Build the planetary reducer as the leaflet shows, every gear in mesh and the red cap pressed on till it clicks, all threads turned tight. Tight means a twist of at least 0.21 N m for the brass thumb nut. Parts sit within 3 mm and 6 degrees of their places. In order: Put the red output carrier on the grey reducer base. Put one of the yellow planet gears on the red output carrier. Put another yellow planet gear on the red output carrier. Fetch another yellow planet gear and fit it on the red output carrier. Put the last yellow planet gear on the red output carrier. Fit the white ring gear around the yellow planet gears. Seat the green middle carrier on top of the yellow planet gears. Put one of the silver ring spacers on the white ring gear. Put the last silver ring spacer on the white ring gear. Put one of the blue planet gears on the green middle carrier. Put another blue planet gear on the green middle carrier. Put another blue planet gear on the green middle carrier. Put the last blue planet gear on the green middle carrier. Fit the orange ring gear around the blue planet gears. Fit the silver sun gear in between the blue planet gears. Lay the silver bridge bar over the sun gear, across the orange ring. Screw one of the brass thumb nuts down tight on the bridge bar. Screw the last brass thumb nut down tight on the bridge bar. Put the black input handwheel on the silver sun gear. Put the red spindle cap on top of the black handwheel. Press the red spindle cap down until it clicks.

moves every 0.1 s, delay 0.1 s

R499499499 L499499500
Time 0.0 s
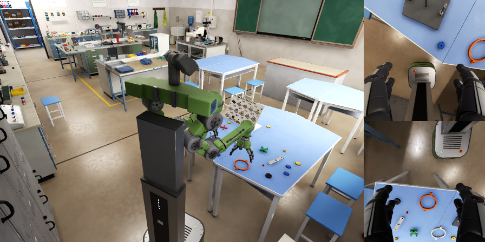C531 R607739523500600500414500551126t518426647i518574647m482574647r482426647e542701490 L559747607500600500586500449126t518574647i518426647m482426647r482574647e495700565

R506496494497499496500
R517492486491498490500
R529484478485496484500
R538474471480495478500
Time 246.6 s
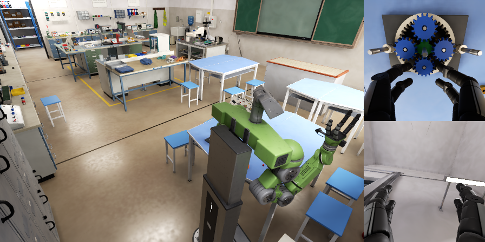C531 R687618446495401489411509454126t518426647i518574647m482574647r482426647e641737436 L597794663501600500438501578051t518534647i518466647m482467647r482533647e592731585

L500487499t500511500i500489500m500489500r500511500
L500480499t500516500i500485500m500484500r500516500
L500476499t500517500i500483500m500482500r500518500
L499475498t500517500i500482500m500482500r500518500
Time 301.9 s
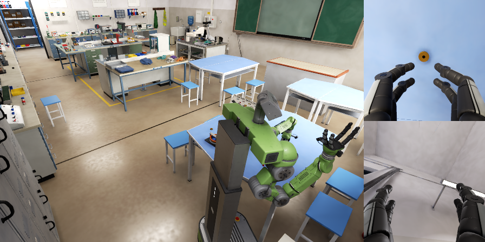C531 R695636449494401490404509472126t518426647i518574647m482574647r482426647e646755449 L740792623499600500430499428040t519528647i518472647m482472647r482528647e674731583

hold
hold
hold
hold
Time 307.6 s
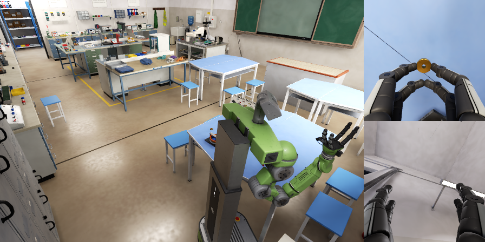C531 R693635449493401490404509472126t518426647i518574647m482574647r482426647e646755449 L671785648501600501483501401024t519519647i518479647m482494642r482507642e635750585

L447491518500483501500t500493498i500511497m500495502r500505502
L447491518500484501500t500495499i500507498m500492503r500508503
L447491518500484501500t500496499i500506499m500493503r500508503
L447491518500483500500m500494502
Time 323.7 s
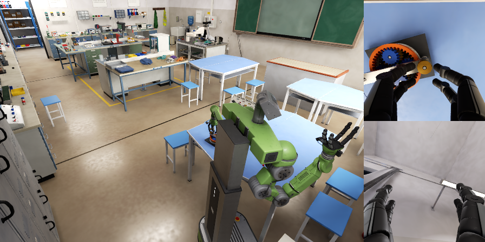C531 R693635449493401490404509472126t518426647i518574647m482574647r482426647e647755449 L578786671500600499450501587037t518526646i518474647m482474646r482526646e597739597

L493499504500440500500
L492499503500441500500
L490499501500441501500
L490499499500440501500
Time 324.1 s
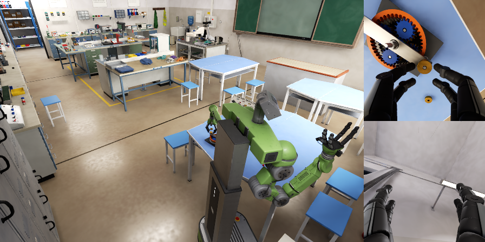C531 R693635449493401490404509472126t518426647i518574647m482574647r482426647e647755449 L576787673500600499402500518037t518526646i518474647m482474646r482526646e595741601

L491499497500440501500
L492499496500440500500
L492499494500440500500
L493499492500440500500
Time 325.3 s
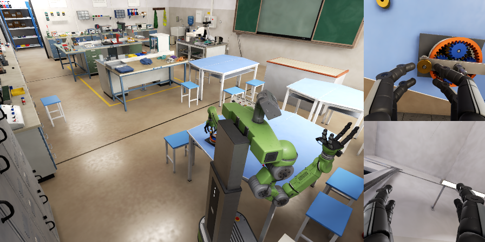C531 R693635449493401490404509472126t518426647i518574647m482574647r482426647e646755449 L572786665500600500576500435037t518526646i518474647m482474646r482526646e593751597

hold
L500499499500498500500
Le500491499
Le500491499
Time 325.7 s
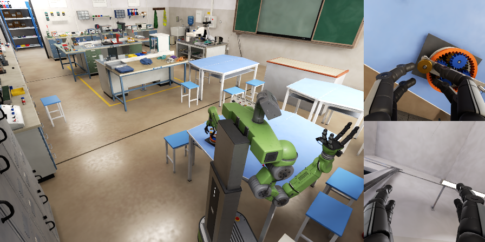C531 R693635449493401490404509472126t518426647i518574647m482574647r482426647e646755449 L572786665500600500588500453037t518526646i518474647m482474646r482526646e594752596

Le500492499
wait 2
L500499499500501500500t500498500i500504499m500502500r500498500
Lt500496500i500506499m500504500r500495500
L500499499500502500500t500496500i500505500m500504500
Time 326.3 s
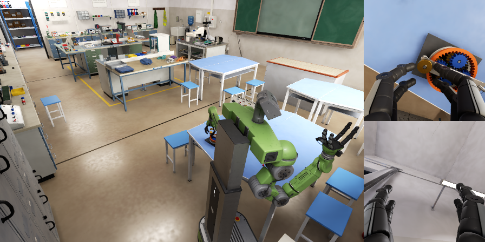C531 R693635449493401490404509472126t518426647i518574647m482574647r482426647e646755449 L573787665500600500588500452034t518525646i518475646m482475646r482525646e594751596

L499499500500503500500t500496500i500504500m500504500r500495500
L499499500500504500500t500496500i500504500m500504500r500496500
L499499500500508500500t501500500i500502500m500501500r500499500
L497499501500527500500t500490497i500516495m500514495r500485495
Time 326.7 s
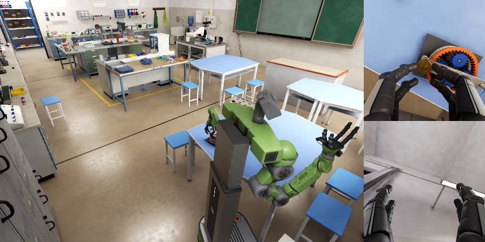C531 R693635449493401490404509472126t518426647i518574647m482574647r482426647e646755449 L572786665500600500585500448026t518521647i518479647m482480646r482520646e594751596

L494499504500548500500t500480491i500529486m500527487r500473487
L495499506500558499500t500477489i500535481m500531484r500469483
L496499507500560499500t500480491i500530485m500516492r500484492
L498499508501560500500t500481493i500528488m500512496r500488495
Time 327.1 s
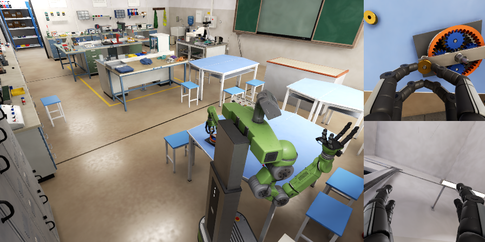C531 R693635450493401490404509472126t518426647i518574647m482574647r482426647e646755449 L570787667500600499534499406021t519519645i518481646m482494640r482505640e593748598

L500499508501560500500t500483494i500526490m500509497r500490497
L502499507500560500500t500485495i500523491m500508497r500492497
L504499507500560500500t500487496i500521492m500505498r500495498
L506499506500560499500t500491497i500517494m500501500r500499500
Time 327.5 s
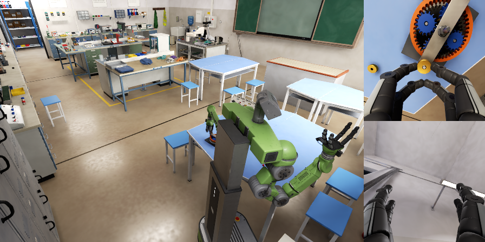C531 R693635449493401490404509472126t518426647i518574647m482574647r482426647e646755449 L571787671500600499449499414022t519518646i518480647m482494642r482505642e593744600

L507499504500560499500t500494498i500513496m500497501r500503501
L508499502501559500500t500495498i501510497m500495502r500505502
L509499500501559500500t500496499i501508498m500494502r500506502
L509500498500560500500t500497499i501507498m500494502r500506502
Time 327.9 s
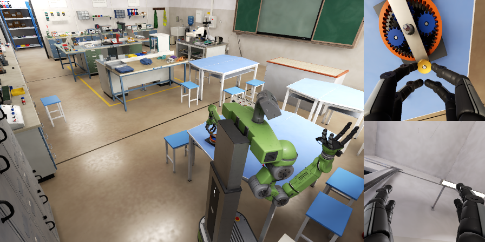C531 R693635450493401490404509472126t518426647i518574647m482574647r482426647e646755449 L574787673500600500402500483023t519520646i518480647m482490643r482509644e594741601

L509500497500560500500i501507498
L508500495500560499500t500495498i501508497m500499500r500501500
L506499493500560499500t499493498i501510497m500503499r500497499
L505499491500560500500t499491497i501513496m500506498r500494498
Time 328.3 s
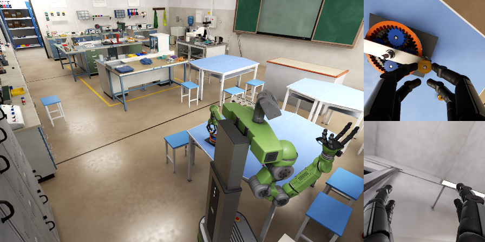C531 R693635449493401490404509472126t518426647i518574647m482574647r482426647e646755449 L578787672500600500424500564024t519520646i518480647m482486645r482513645e596739599

L504499491500560500500t500490497i501515495m500507498r500493498
L502499490500560500500i501514495
L500499490500560499500t500492498i501513496m500501500r500499500
L497500490500560499500t500493498i501510497m500497501r500503501
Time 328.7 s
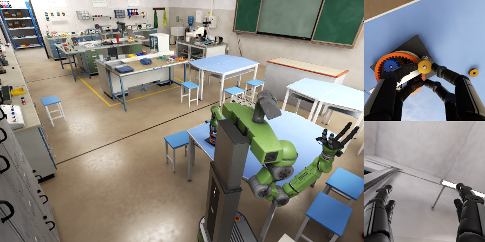C531 R693635449493401490404509472126t518426647i518574647m482574647r482426647e646755449 L579787669500600500500500600023t519520647i518481647m482492643r482507643e598737595

L496499490500560500500t500495499i501508498m500495502r500505502
L494500491500560500500t500496499i501506498m500494502r500506502
L493500493500559500500t500497499i501505499m500494502r500506502
L492500495500559499500i501504499m500495501
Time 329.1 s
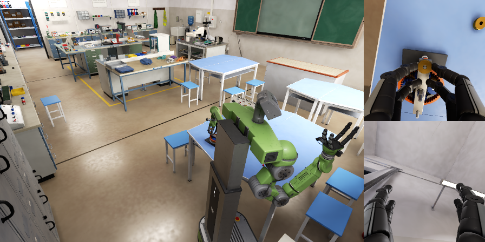C531 R693635449493401490404509472126t518426647i518574647m482574647r482426647e646755449 L578787665500600500577500564024t519520647i518481647m482487645r482512645e598734592

L491500496500556500500t500497499i501504499r500503501
Re500501500 L494499498500536500500t500496499i501506498m500500499r500500499e498488499
L498499498500514500500t500494498i501509497m500504499r500496498
Lt500492497i501511496m500506498r500494497
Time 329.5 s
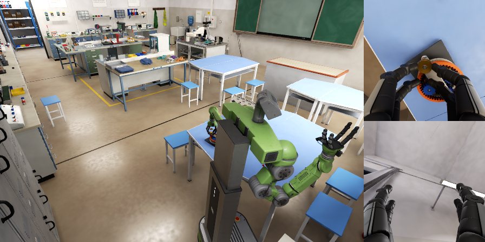C531 R693635449493401490404509472126t518426647i518574647m482574647r482426647e646755449 L575787664500600500600500506024t519521647i518480647m482484645r482515645e597730590

L500500499t500491497i501514495m500507498r500493498
Li502513495
Lt500494498i501510497m500502500r500498500
Lt500498499i500503499m500499500r500502500
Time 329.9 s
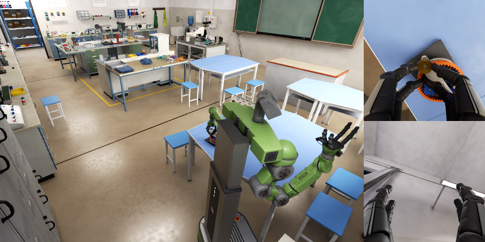C531 R693635449493401490404509472126t518426647i518574647m482574647r482426647e646755449 L575787664500600500600500505023t519520646i518481647m482491643r482508643e597729590

L500499499500499500500t500501500i500499500m500496501r500504501
L500499499500498500500t500501500i500499500m500496501r500504501
L501499499500493500500t500502500i500498500m500496501r500504501
L504499500500474500500t500502500i500498500m500496500r500504500
L507499502500453500500t500505500i500495500m500491501r500509501
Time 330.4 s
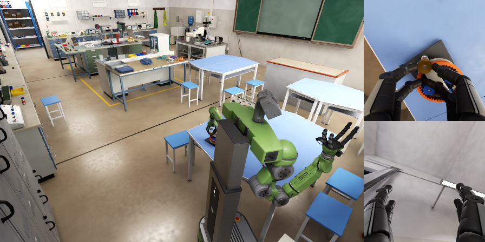C531 R693635449493401490404509472126t518426647i518574647m482574647r482426647e646755449 L575787664500600500600500510027t519522647i518479647m482487644r482512644e597729590

L507499504500442500500i500495500m500490502r500511502
L507499505500440500500m500491502r500510502
L506500506500440500500m500494502r500507502
L503499507500440501500m500496501r500504501
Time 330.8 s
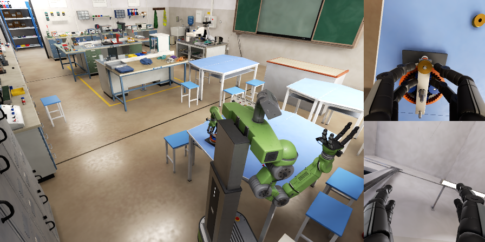C531 R693635449493401490404509472126t518426647i518574647m482574647r482426647e646755449 L578787666500600500565500576037t519526647i518474647m482478646r482522646e598733592

L501499508500440500500
L500499508500440500500
L498499508500441500500r500501500
L496499507500440500500
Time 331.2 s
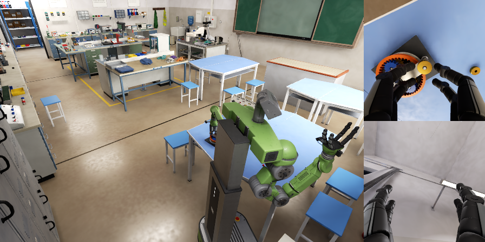C531 R693635449493401490404509472126t518426647i518574647m482574647r482426647e646755449 L579787669500600500484500599038t519527647i518473647m482474647r482526647e597736596

L494499506500440501500
L493499505500440501500
L492499503500440500500
L491499501500440500500
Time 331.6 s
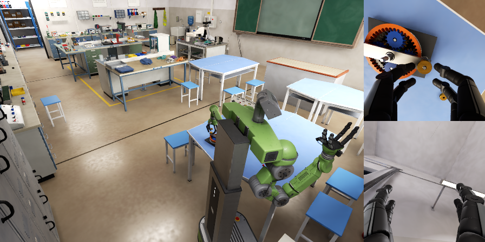C531 R693635449493401490404509472126t518426647i518574647m482574647r482426647e646755449 L577787673500600499414500551038t519527647i518473647m482474647r482526647e596739600

L490499500500441500500
L490499498500441501500
L491499495500440501500
L493499494501440501500
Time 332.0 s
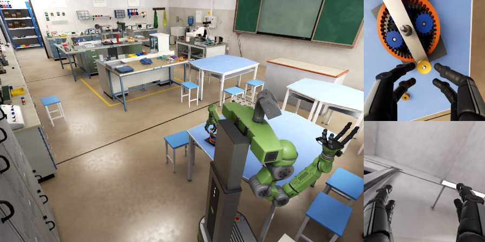C531 R693635449493401490404509472126t518426647i518574647m482574647r482426647e646755449 L573787673500600499406500467038t519527647i518473647m482474647r482526647e594741601

L494499492500440500500
L495500491500440500500
L497499491500440500500
L499499490500441500500
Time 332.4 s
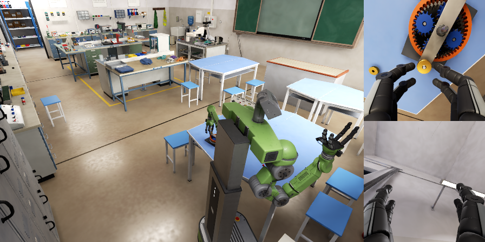C531 R693635449493401490404509472126t518426647i518574647m482574647r482426647e646755449 L570787670500600500465500406038t519527647i518473647m482474647r482526647e593745600

L501499490500441500500
L503500490500440500500
L505499491500440500500
L506499493500444500500
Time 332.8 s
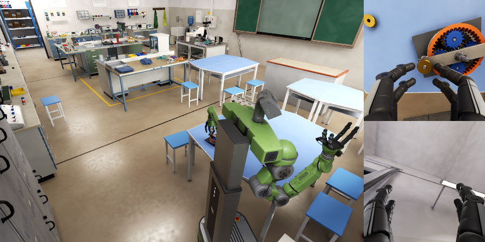C531 R693635449493401490404509472126t518426647i518574647m482574647r482426647e646755449 L571787666500600500549500413038t519527647i518473647m482474647r482526647e593750597

L504499496500465500500
L501499498499487500500
hold
L500499499500500500500
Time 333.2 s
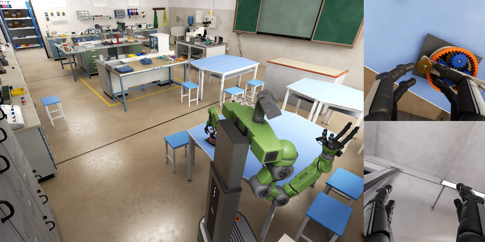C531 R693635449493401490404509472126t518426647i518574647m482574647r482426647e646755449 L572787665500600500587500451038t519527647i518473647m482474647r482526647e594752596

hold
hold
L500499499500501500500t500497500i500503500m500503500r500497500
Lt500495500i500506500m500505500r500495500
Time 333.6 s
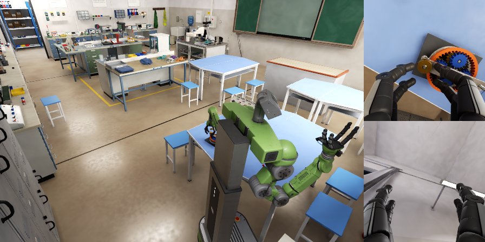C531 R693635449493401490404509472126t518426647i518574647m482574647r482426647e646755449 L572787665500600500587500451038t519527647i518473647m482474647r482526647e594752596

L499499499500502500500t500495500m500505500r500495500
L499499499500503500500t500495500i500506500m500505500r500495500
L499499499500504500500t500499500i500502500m500502500r500499500
L499499500500509500500t500492497i500513496m500512496r500488496
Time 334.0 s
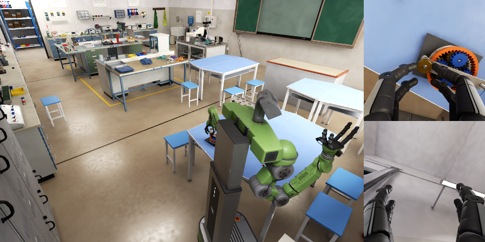C531 R693635449493401490404509472126t518426647i518574647m482574647r482426647e646755449 L572787665500600499586500448027t519521647i518479647m482479647r482521647e594752596

L496500502500527500500t500484493i500525489m500523490r500477490
L495499505500547499500t500479491i500531485m500528486r500472487
L495499507501557499500t499482493i500527488m500516492r500484493
L497499507501559499500i500525489m500510496r500490496
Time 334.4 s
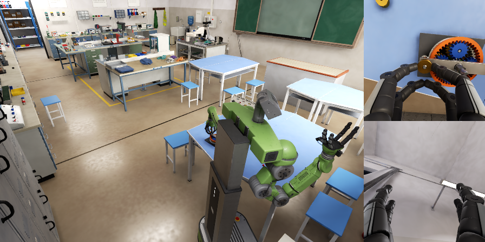C531 R693635449493401490404509472126t518426647i518574647m482574647r482426647e646755449 L571787666500600499560499420022t519519646i518481646m482495641r482506641e593750597

L499499508501559500500t500485495i500522491m500507498r500493498
L501499508500560500500t500487496i500520493m500505499r500496499
L503499507500560500500t500489496i500517494m500503499r500498499
L504499507501559500500t500491497i500514495m500501500r500501500
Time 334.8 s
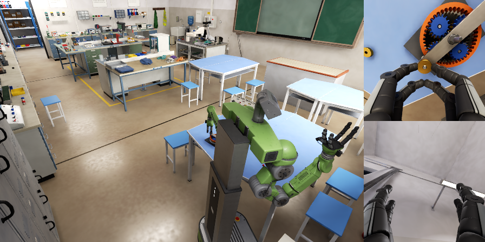C531 R693635449493401490404509472126t518426647i518574647m482574647r482426647e646755449 L570787670500600499478499402022t519519646i518481646m482494642r482506642e593746600

L506499505501559500500t500493498i500511496m500497501r500503501
L507499504500559500500t500495498i500509497m500495502r500505502
L508499502500559499500t500496499i500507498m500494502r500506502
L509499501500560499500m500495502r500505502
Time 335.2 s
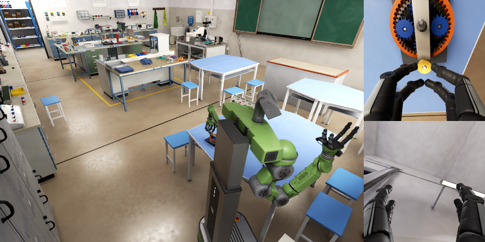C531 R693635449493401490404509472126t518426647i518574647m482574647r482426647e646755449 L573787673500600500412500453023t519519646i518480647m482492643r482509643e594743601

L509499498500559500500i500508498r500502501
L509499496500559500500t500494498i500510497m500501500r500499500
L508499494500559500500m500502499r500498499
L507499493500559499500
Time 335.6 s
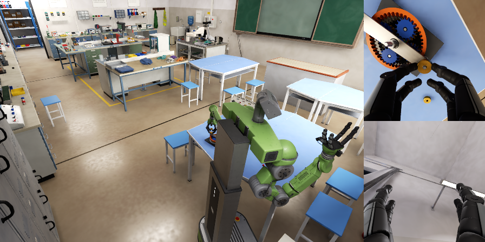C531 R693635449493401490404509472126t518426647i518574647m482574647r482426647e646755449 L576787673500600499407500536024t519520647i518481647m482487645r482513645e596741600

L505499492500559499500i500509497
L504499491500560499500i500508497
L502500490500560500500
L500500490500559500500
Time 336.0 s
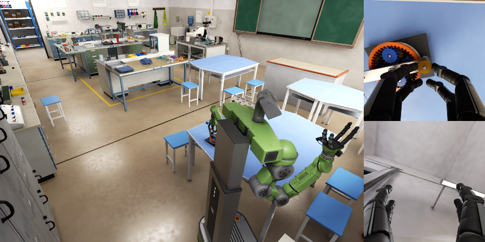C531 R693635449493401490404509472126t518426647i518574647m482574647r482426647e646755449 L579787670500600499468501595023t519520647i518481647m482489644r482512644e597739597

L498499490500559499500t500493498i499510497r500499500
L496499490500559499500m500501500
L494499491500559500500t500492498i499511497r500498500
L493499493500559500500t500493498i499510497r500499500
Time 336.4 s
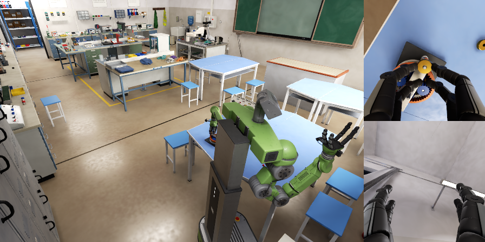C531 R693635449493401490404509472126t518426647i518574647m482574647r482426647e646755449 L579787666500600500551500586023t519520647i518481647m482489644r482511644e598736593

L492499494500560499500i499509497
L491499496500556499500t500494498i499508497m500498500r500502500
L494500498500536500500t500496499i499506498m500497501r500504501
Li499505498m500496501r500505501
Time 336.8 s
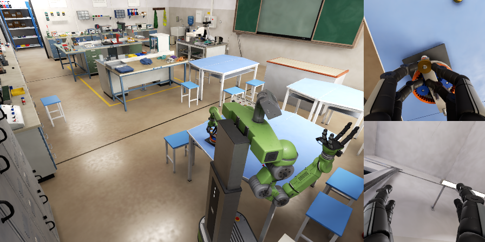C531 R693635449493401490404509472126t518426647i518574647m482574647r482426647e646755449 L576787664500600499598500519023t519520647i518481647m482490644r482511644e597733591

Li499506499m500498501r500502501
L500499499t500494498i499508498m500501500r500499500
Lt500495498i500507498m500502499
Lt500498499i500502499m500501499r500499499
L500499499500499500500t500501500i500499500m500499500r500501500
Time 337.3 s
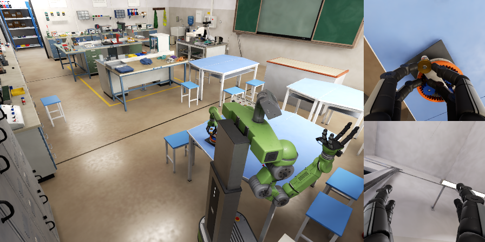C531 R693635449493401490404509472126t518426647i518574647m482574647r482426647e646755449 L575787664500600499600500508024t519520647i518480647m482488645r482513645e597732591

Re500501500 L500499499500498500500t500502500i500498500m500497501r500503500e500491499
L501499499500493500500i500498500m500496501r500504501e500492499
L503499500500474500500t500503500i500498499m500496500r500504500
L506500502500453500500t500505500i500495500m500491501r500508501
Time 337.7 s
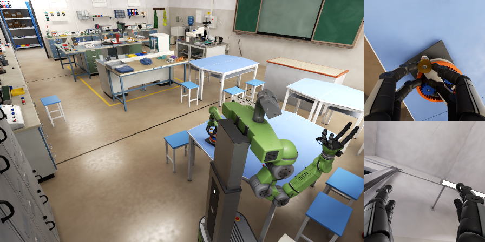C531 R693635449493401490404509472126t518426647i518574647m482574647r482426647e646755449 L575787664500600499599500512028t519522647i518478647m482486645r482515645e597730591

L508499504501442501500m500491501r500508501
L508500505500440501500m500492501r500507501
L505499506500440500500m500495501r500505501
L503498507500440500500m500497501
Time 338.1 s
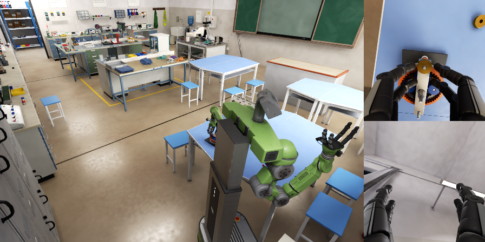C531 R693635449493401490404509472126t518426647i518574647m482574647r482426647e647755449 L578787666500600499563501577037t519527647i518474647m482477646r482523646e598734592

L501499508500440500500
L500499509500440501500m500499500
L498499508500440501500
L496499507501440501500
